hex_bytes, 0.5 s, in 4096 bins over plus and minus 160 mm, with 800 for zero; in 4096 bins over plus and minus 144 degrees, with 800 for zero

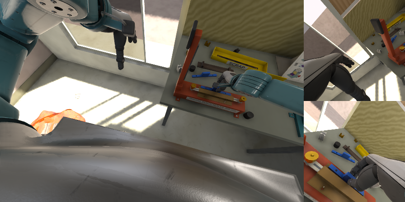R 331 483 305, 2 100 2, 35 -3 94, 6, tips 15 34 124, 23 54 126, 7 55 125. L -77 253 293, 0 100 0, -24 0 -97, 96, tips 15 12 123, 21 -106 124, 4 -106 125. Base. Camera 1360, 0 90 43, 100 0 0

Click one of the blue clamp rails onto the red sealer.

80C8107EB800800800FFF800800800800800800800800800800800800800800800000800800800800800800800800800800800800
